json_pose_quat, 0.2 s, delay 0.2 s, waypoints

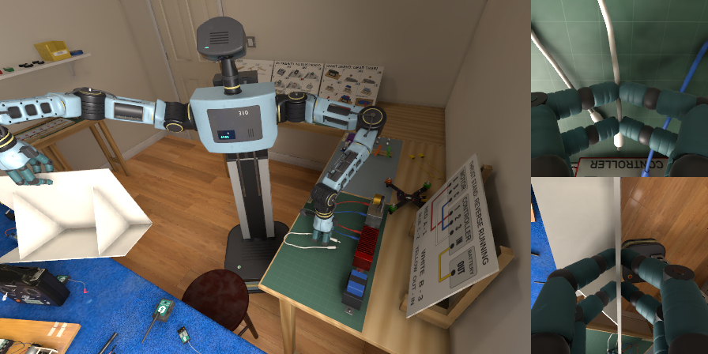R 405 -549 391, -17 0 -99, -99 0 17, 0, tips 19 -6 130, 19 6 130, -19 6 130, -19 -6 130. L 392 303 11, 3 6 -100, -87 50 0, 0, tips 19 7 109, 19 -7 109, -19 -7 109, -19 7 109. Base. Camera 986 129 800, -78 -3 -62, 2 100 -8
{"right": {"position": [0.405, -0.549, 0.391], "rotation": [0.062, 0.703, -0.706, -0.060], "gripper": 0.000, "thumb": [0.019, -0.006, 0.130], "index": [0.019, 0.006, 0.130], "middle": [-0.019, 0.006, 0.130], "ring": [-0.019, -0.006, 0.130]}, "left": {"position": [0.392, 0.303, 0.011], "rotation": [0.028, -0.501, 0.865, 0.016], "gripper": 0.000, "thumb": [0.019, 0.007, 0.109], "index": [0.019, -0.007, 0.109], "middle": [-0.019, -0.007, 0.109], "ring": [-0.019, 0.007, 0.109]}, "base": [0.000, 0.000, 0.000]}

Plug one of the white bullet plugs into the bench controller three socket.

{"right": {"position": [0.405, -0.549, 0.392], "rotation": [0.065, 0.706, -0.702, -0.065], "gripper": 0.001, "thumb": [0.018, 0.021, 0.113], "index": [0.019, -0.035, 0.089], "middle": [-0.019, -0.036, 0.088], "ring": [-0.018, 0.034, 0.095]}, "left": {"position": [0.392, 0.303, 0.012], "rotation": [0.024, -0.499, 0.866, 0.014], "thumb": [0.019, 0.003, 0.107], "index": [0.019, -0.003, 0.105], "middle": [-0.019, -0.003, 0.106], "ring": [-0.019, 0.003, 0.107]}}
